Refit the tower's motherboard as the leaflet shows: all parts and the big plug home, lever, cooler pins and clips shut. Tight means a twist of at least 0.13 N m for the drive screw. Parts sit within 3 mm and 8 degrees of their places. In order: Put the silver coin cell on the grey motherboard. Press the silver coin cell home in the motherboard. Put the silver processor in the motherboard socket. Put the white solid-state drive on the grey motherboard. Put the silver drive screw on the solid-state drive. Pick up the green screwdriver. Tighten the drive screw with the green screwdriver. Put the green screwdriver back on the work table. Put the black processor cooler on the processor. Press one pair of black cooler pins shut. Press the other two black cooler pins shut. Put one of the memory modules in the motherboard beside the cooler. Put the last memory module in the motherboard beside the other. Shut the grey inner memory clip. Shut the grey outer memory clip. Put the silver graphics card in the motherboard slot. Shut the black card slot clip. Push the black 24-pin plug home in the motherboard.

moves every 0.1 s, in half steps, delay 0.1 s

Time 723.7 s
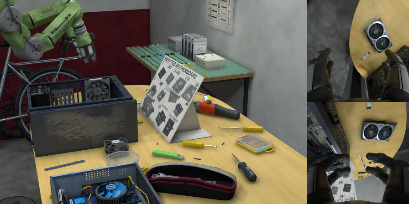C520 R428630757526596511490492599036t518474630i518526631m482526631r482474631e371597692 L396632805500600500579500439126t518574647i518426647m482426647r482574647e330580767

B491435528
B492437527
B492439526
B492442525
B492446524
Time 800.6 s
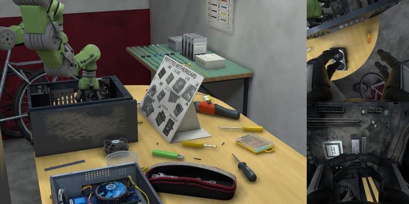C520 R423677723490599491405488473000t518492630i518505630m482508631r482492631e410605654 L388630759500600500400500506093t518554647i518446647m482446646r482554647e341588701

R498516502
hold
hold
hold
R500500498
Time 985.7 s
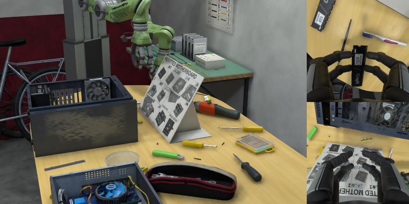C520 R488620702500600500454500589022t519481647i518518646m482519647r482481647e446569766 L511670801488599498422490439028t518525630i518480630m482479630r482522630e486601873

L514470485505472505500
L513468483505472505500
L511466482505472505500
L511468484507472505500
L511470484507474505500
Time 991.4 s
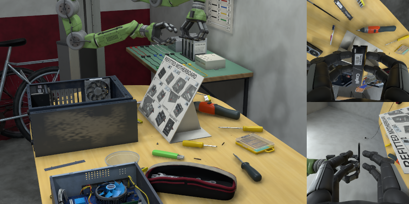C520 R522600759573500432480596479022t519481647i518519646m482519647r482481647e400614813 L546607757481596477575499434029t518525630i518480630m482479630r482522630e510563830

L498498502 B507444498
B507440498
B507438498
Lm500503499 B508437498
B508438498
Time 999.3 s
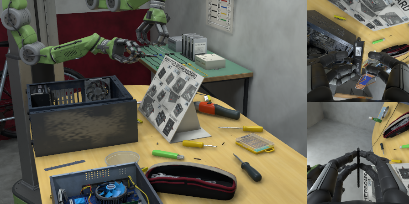C520 R482601674571502430479596482001t518493647i518510647m482509647r482492646e363613738 L497596685481596478574499433042t518530631i518471630m482471631r482529631e463558757

R455522512539496512500
R444530516549496514500
R432538518558498518500
R424544519565500525500
R423546522570504528500
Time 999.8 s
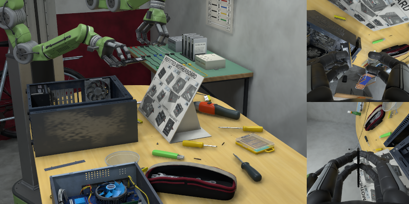C520 R469609678570536439468593518001t518493647i518510647m482509647r482492646e355612740 L497596685481596478574499433042t518530631i518471630m482471631r482529631e463558757

R425546521570508530500
R425548521567512533500
R424550519565514535500
R424550519563516538500
R426552519562520542500
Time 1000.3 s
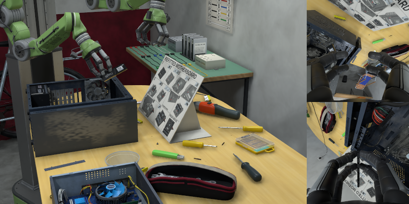C520 R450623684553579469452558565001t518493647i518510647m482509647r482492646e357608738 L497596685481596478574499433042t518530631i518471630m482471631r482529631e463558757

R435556522561522546500
R443562524557522549500
R460570527551522550500
R479574530543520551500
R495568527532514543500
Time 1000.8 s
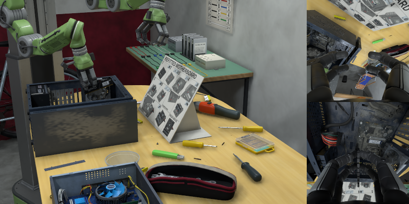C520 R431641693512598518458488590001t518493647i518510647m482509647r482492646e366601729 L497596685481596478574499433042t518530631i518471630m482471631r482529631e463558757

R506558523521510529500t501515493i499479490m499479490r499519490
R509546517513506516500i499479490m499479490r499519490
R508534511506504509500i499479490m499479490r499519490
R507528507i499479490m499479490r499519490
R505524507500502502500t500514493i499479490m499479490r499519490
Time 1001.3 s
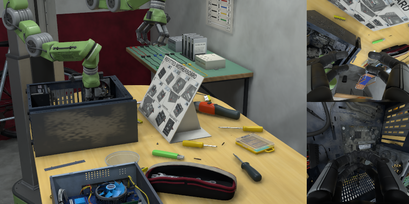C520 R431655698490592537472462588001t519493647i518510647m482509647r482492646e376600722 L497596685481596478574499433042t518530631i518471630m482471631r482529631e462558757

R503512506i499479490m499479490r499519490
R502502502i499479490m499479490r499519490
Ri499479490m499479490r499519490e500480500
Ri499479490m499479490r499519490e500480500
Ri499479490m499479490r499519490
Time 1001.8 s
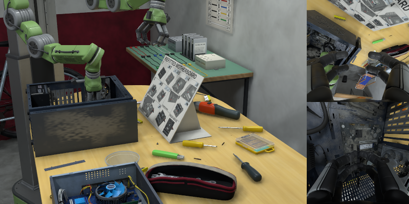C520 R433660699489592538473461588001t519493647i518510647m482509647r482492646e377601722 L497596685481596478574499433042t518530631i518471630m482471631r482529631e462558757

Ri499479490m499479490r499519490
Ri499479489m499479489r499519490
Ri499479489m499479489r499519490
R498502502i499479490m499479490r499519490
R502514502i499479490m499480490r499519490
R506530501500500498500i499479490m499480490r499519490
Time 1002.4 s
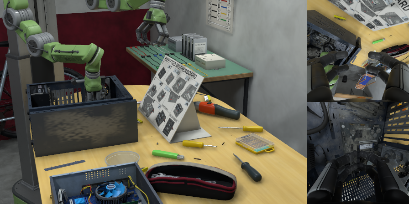C520 R432660699489592538473461588001t519493647i518510647m482509647r482492646e377600722 L497596685481596478574499433042t518530631i518471630m482471631r482529631e462558757

R509536503i499479490m499480490r499519490
R509536503i499479490m499479490r499519490
R509532503i499479490m499479490r499519490
R509528503i499479490m499480490r499519490
R505522503i499479489m499479489r499519490
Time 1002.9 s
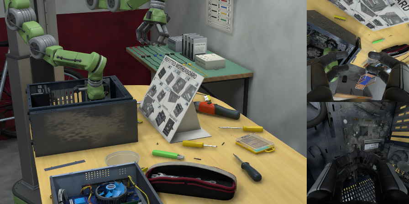C520 R435668699489592538473461588001t519493647i518510647m482509647r482492646e379602721 L497596685481596478574499433042t518530631i518471630m482471631r482529631e462558757

R501518504i499479489m499479489r499519490
Ri499479489m499479489r499519490
Ri499479490m499480490r499519490
Ri499479490m499480490r499519490
Ri499479490m499480490r499519490
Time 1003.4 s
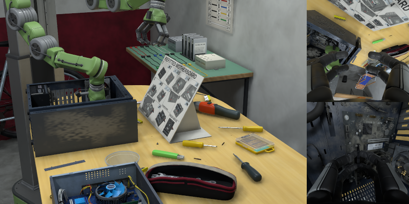C520 R436673700490592538473461588001t519493647i518510647m482509647r482492646e380603721 L497596685481596478574499433042t518530631i518471630m482471631r482529631e462558757

Ri499479490m499480490r499519490
Ri499479490m499480490r499519490
Ri499479490m499480490r499519490
Ri499479490m499480490r499519490
Ri499479489m499479489r499519490
Ri499479489m499479489r499519490
Ri499479490m499480490r499519490
Ri499479490m499480490r499519490
R498500500i499479490m499480490r499519490
R500504502i499479490m499480490r499519490
R500506502i499479490m499480490r499519490
R500506502i499479490m499480490r499519490
R498504502i499479490m499480490r499519490
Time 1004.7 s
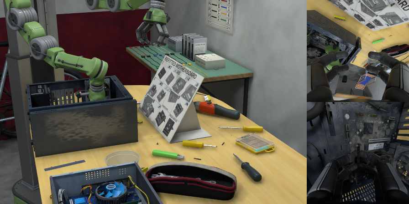C520 R436674700490592537473461588001t519493647i518510647m482509647r482492646e380603720 L497596685481596478574499433042t518530631i518471630m482471631r482529631e462558757

R497504505i499479490m499479490r499519490
Ri499478490m499479490r499519490
R495506509i499479490m499480490r499519490
R493506509i499479490m499480490r499519490
R491506508i499479490m499480490r499519490
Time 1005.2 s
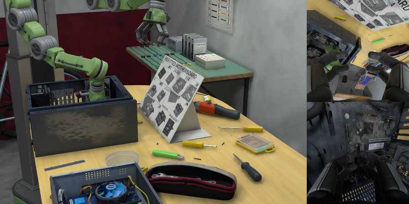C520 R436674700490592537473461588001t519493647i518510647m482509647r482492646e380603720 L497596685481596478574499433042t518530631i518471630m482471631r482529631e462558757

R489506506i499478490m499479490r499519490
R486506502i499478490m499480490r499519490
R487502498i499478489m499479489r499519490
Ri499478489m499479489r499519490
R490502500i499478489m499479489r499519490
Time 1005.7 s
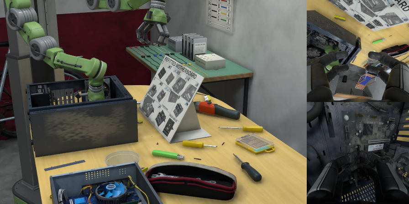C520 R435675700490592538473461588001t519493647i518510647m482509646r482492646e379603721 L498596686481596478574499433042t518530631i518471630m482471631r482529631e463558757

Ri499478489m499480490r499519490
R492502499
R496504501
R500504502
R500504502
Ri499478489m499479490r499519490
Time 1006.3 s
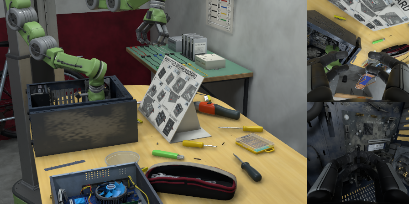C520 R436675700490592538473461588001t519493647i518510647m482509646r482493646e379603721 L497596686481596478574499433042t518530631i518471630m482471631r482529631e462558757

Ri499478489m499479490r499519490
Ri499478489m499479490r499519491
Ri499478490m499479490r499519491
Ri499478489m499479490r499519491
R498498500i499478489m499479489r499519490
Ri499478489m499479490r499519490
Ri499478489m499479490r499519490
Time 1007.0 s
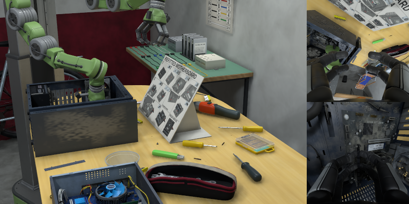C520 R436675700490592538473461588001t519493647i518510647m482509647r482493646e380603721 L497596686481596478574499433042t518530631i518471630m482471631r482529631e463558757

hold
Ri499478489m499479490r499519491
Ri499478489m499479490r499519491
Ri499478489m499479490r499519490
hold
Rt500513494i499479490m499480490r499518491
Rt500506497i499489496m499490496r499509496
Rt500499500i500499500m500500501r500500501
Ri500501500m500501500r500499500
R498500502t500498500i500501500m500501500r500498500
R498500502t500498500i500501499m500501499r500498499
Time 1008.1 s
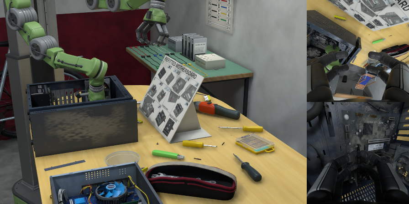C520 R436675700490592538473461588004t519492647i518512648m482512648r482491647e380603721 L497596685481596478574499433042t518530631i518471630m482471631r482529631e463558757

Rt500497500i500502499m500502499r500496500
Rt500497500i500503499m500503499
Ri500503499m500503499
Rr500499500
Ri500501500
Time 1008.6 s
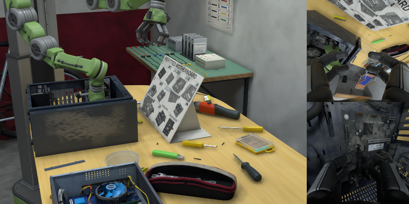C520 R436675700490592537473461588012t519488647i518516647m482516646r482488647e380603721 L497596685481596478574499433042t518530631i518471630m482471631r482529631e463558757

R498500500507500503500i500499501m500499501
R498500500517502507500
R498498500517504507500i500498500m500499500
R500496500511502504500t500498500i500498500m500499500
R499494504506500501500
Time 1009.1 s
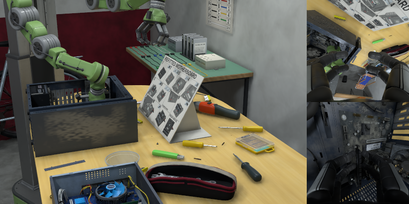C520 R435675700487587547476451584012t519488647i518516647m482516647r482487646e384601717 L497596685481596478574499433042t518530631i518471630m482471631r482529631e462558757

R495490507504500501500m500499500
R495490509504500501500m500498500
R497490509i500499500
R497492509502500500500i500499499r500499500
R497494509
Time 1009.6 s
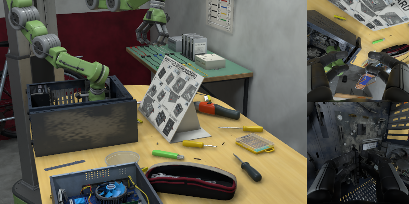C520 R435673702486585550477448582013t519486647i518515647m482514647r482487646e384600716 L497596685481596478574499433042t518530631i518471630m482471631r482529631e462558757

R497496507
hold
R498494502496500499500
R498488500489500498500
R498482500479500496500
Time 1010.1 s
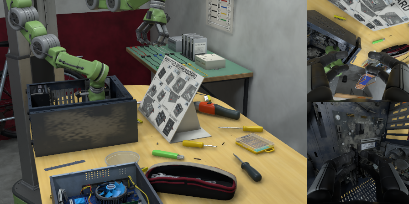C520 R435672702486586548476450583012t519486647i518514646m482514647r482486647e383600717 L497596685481596478574499433042t518530631i518471630m482471631r482529631e462558757

R498480502470500491500
R498484502476500492500
R498492500489500496500
R500498500
hold
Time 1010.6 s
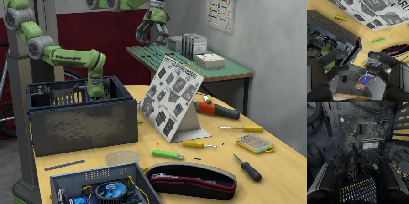C520 R435669702491594532474466591012t519486647i518514646m482514647r482486647e376604724 L497596686481596478574499433042t518530631i518471630m482471631r482529631e462558757

hold
hold
hold
hold
hold
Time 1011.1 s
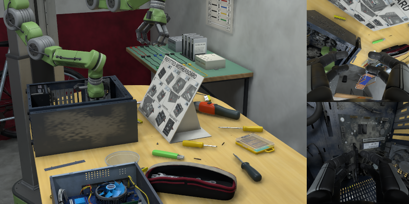C520 R435669702491594533474466590012t519486647i518514646m482514647r482486647e376604724 L497596685481596478574499433042t518530631i518471630m482471631r482529631e462558757

R516500507487500498500t500504499i500497500m500496499r500503500
R535500512477500496500t500506499i500496500m500494499r500505500
R537502514477500494500i500496500m500494500
R531504513483500495500t500504500i500495500m500495500r500505500
R518506509t500504500i500495500m500495500r500505500
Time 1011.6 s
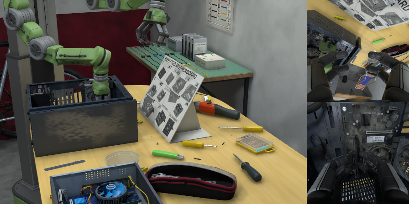C520 R442670703494598519473480594003t519492646i518510646m482508647r482491647e377605727 L497596685481596478574499433042t518530631i518471630m482471631r482529631e462558757

R507508503498500498500t500504500i500495500r500505500
R500508500t500502499i500496498m500495498r500504498
R500504500t500511495i500484492m500483492r500517492
R502504502t500505498i500491496m500490496r500509496
R504504501t500503499i500494498m500493498r500505498
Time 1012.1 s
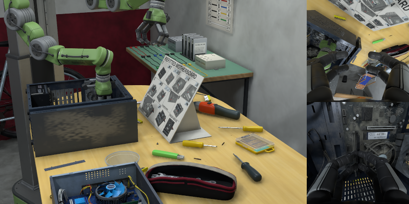C520 R444671704495598517473482595000t519495646i518507646m482506646r482495646e378605728 L497596686481596478574499433042t518530631i518471630m482471631r482529631e463558757

R504504501t500501499i500495498m500494498
Rm500495498
R496504501r500505498
R492502499
hold
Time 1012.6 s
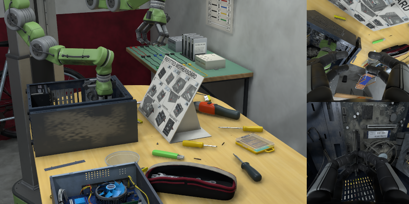C520 R444671704495598517473482595000t519494646i518508647m482506646r482493647e378605728 L497596685481596478574499433042t518530631i518471630m482471631r482529631e463558757

R494504499498500500500
hold
Rm500496498r500504497
hold
R496506499
R496510499t500503499r500504498
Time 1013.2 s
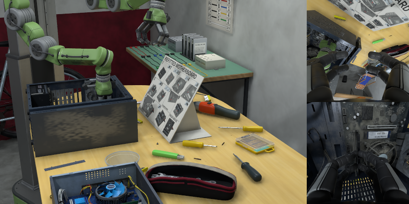C520 R444671704495598517473483595000t519494646i518508647m482506646r482493646e378605728 L497596686481596478574499433042t518530631i518471630m482471631r482529631e463558757

R496516499i500494498
R494522499
R494526499m500496499
R494532499
R494536499
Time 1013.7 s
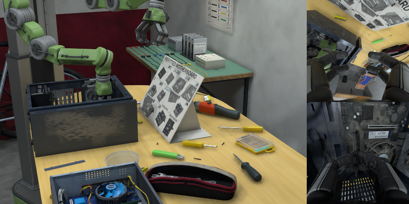C520 R444671704496598517473483595000t519495646i518508646m482506644r482493646e378605728 L497595686481596478574499433042t518530631i518471630m482471631r482529631e463558757

R494536499t500505498i500490497m500492498r500509497
Rt499515492i500476488m500478489r500522488
R494532499t499523485i500465478m500467479r500534477
R495534497t500523485i500464477m500466478r500534476
Rm500466479
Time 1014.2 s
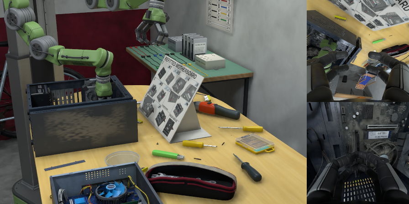C520 R444672705495598517474482595000t518497645i518507645m482505643r482495645e379605728 L497595686481596478574499433042t518530631i518471630m482471631r482529631e463558757

Rr500534477
hold
Rm500465480
R491518493m500465479
R480486491
R476470488
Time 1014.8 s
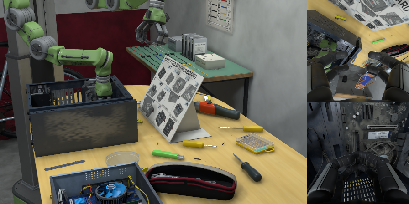C520 R444672704495598517473482595000t519498644i518507645m482504644r482495646e379605728 L497596686481596478574499433042t518530631i518471630m482471631r482529631e463558757

R486472492m500466477r500536475
R490488502
hold
hold
hold
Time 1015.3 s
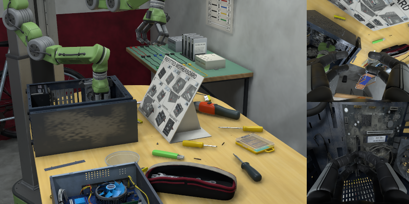C520 R441668703495599516473483595000t519497645i518506645m482503645r482494646e375605729 L497595685481596478574499433042t518530631i518471630m482471631r482529631e462558757

hold
R500502498t500520487i500467479m500469479r500533477
Rt500513492i500476487m500478487r500525485
Rt500506496i500485493m500487493r500515491
R498498502t500499499i500496498m500497498r500505497
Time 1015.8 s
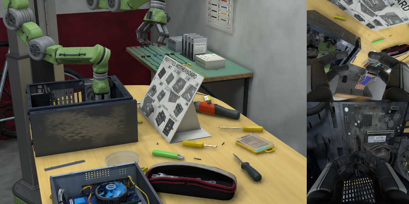C520 R441668702495598517473483595000t519496645i518506645m482503645r482494646e376605728 L497596685481596478574499433042t518530631i518471630m482471631r482529631e463558757

Rt500499500i500499500m500500499r500503498
R498496502t500499499r500503498 L501502506i500499500m500499500r500501500
R489468498 L523514537504494499500
R481434493t500501499 L546528575506486499500
R491404493t500498501i500501501m500503502r500500501 L555536594508482501500
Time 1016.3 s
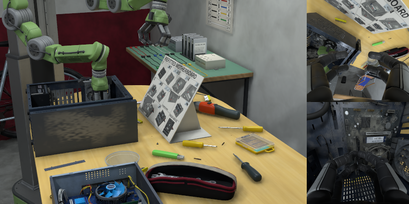C520 R440664702495598517473483595000t519492645i518506646m482506645r482492646e375605729 L501598690482596479576500435043t518530631i518471630m482470631r482530631e463559759

R507386495 L558536599508482501500
R525382492i500500501 L558536598508484499500
R534384488t500500501m500499501r500501500 L557538596508484499500
R544384486t500501501i500498500m500498500r500501500 L557538594510482498500
R547386488t500502501r500502500 L555536594510482498500
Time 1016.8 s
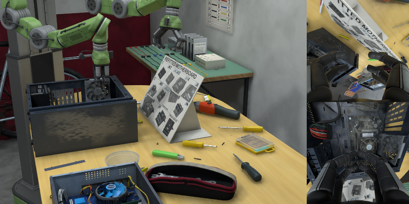C520 R445633699495599516473483595000t519491646i518507647m482508647r482492647e380592726 L517608717486597483586503449043t518530631i518470630m482470631r482530631e468568773

R547384488t500503500m500498500 L555534594508484499500
R543390490t500505497i500491496m500491496r500509496 L553532596508484499500
R528430495t500515491i500476486m500477486r500523486 L552534599508482499500
R508476499t500519489i500471482m500471482r500529482 L551536597508482499500
Rt500512494i500482490m500482490r500519490 L545540596508482499500
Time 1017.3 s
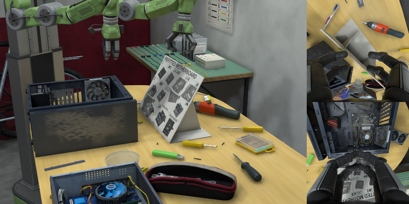C520 R456609697495598516473483595000t519494645i518504646m482505646r482495646e392567721 L533618743489599487593506464043t518530631i518470630m482470631r482530631e472572785

Rt500504498i500492496m500492496r500508496 L537546595508482497500
Rt499500500i500498499m500498499r500502499 L527554595510480496500
L520562594509480494500
R496498501t500501499i500498499 L514568591509480494500
Rm500497498r500503498 L507572588509480494500
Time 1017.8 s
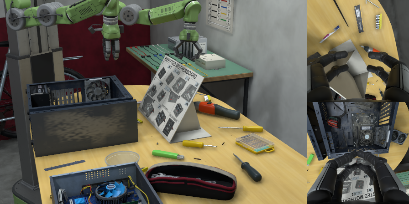C520 R456609697495598517473483595000t518492646i518505646m482506646r482493646e392567721 L543634769493600493598506482043t518529631i518470630m482470631r482530631e474579796

L503574585507480493500
L501578585507480493500
L500578583507480493500
Rm500497499e498476500 L500572579507482495500e491522516
Ri500497499 L499546551505488495500e493516517
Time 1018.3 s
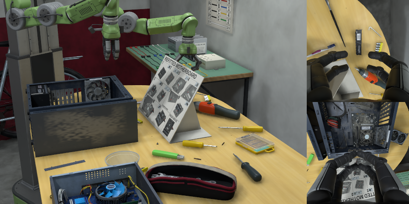C520 R455609697495598516473483595000t519492646i518505646m482506645r482493646e392567721 L545655793499600499600501501043t518529631i518470630m482470631r482530631e470590806

L497514519
hold
hold
hold
hold
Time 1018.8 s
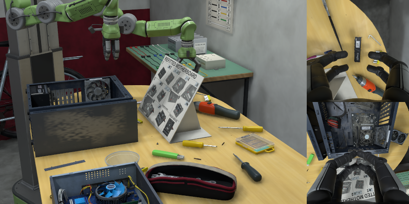C520 R456609697495598517473483595000t519492646i518505646m482507646r482493646e391564721 L545659797500600500600500505043t518529631i518470630m482470631r482530631e468593808

R494498501 L498498498
hold
hold
hold
R496502499e502502498 L496500499e504500499
R496512499e502512498 L496512499e506512499
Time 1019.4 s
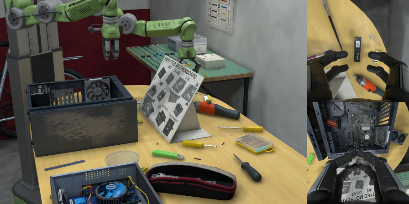C520 R455609697495598516473483595000t519492646i518505646m482507646r482493646e391564721 L545659797500600500600500505043t518529631i518470630m482470631r482530631e468593808

R496528501i500496499e502528498 L498528500e504524499
R496544501e502542500 L498542500e506532499
R498542500t500503500e502542498 L498540500e504534499
R498536500t500498501i500501501m500503501r500497501e504538497 L496534501e502534500
R496532501t500502500m500500501r500500501e502534498 L496530501e504532499
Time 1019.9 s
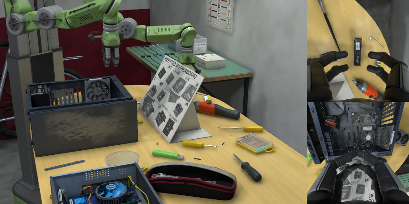C520 R455617697494598517473483595000t519491646i518504646m482507646r482493646e391571721 L545668797500600500600500505043t518529631i518470630m482470631r482530631e468599808

R496530501t500503500i500501500e502532498 L496528499e504532499
R496530501e504532497 L498530498e504532499
R496530501t500502498i500495497m500497498r500503498e504534497 L498532500e504532499
R496532501t500512493i500480489m500482490r500518490e504534497 L498532500e504532499
R498526500t500521487i500468479m500470480r500530480e504528497 L498524500e504532499
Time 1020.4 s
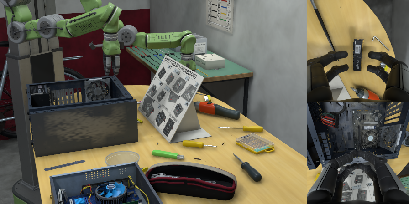C520 R455626697495598516473483595000t519493647i518506647m482507647r482493647e391581721 L545677797500600500600500505043t518529631i518470630m482470631r482530631e468609808

R498512500t500515492i500476486m500478487r500522487e504516497 L496510501e502524500
Rt500508496i500486493m500488494r500512494 L496500501
Rt500500499i500497499m500499500r500501500
R496500499t500499499i500498499m500500499
Rm500499499r500501499
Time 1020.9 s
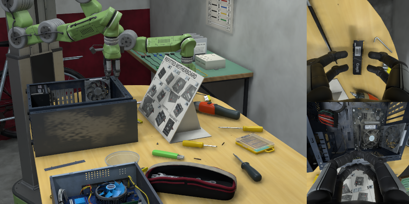C520 R455630697495598516473483595000t519492645i518504646m482506645r482494645e391584721 L545680797500600500600500505043t518529631i518470630m482470631r482530631e468614808

hold
L498496498
hold
L498496498500500502500
hold
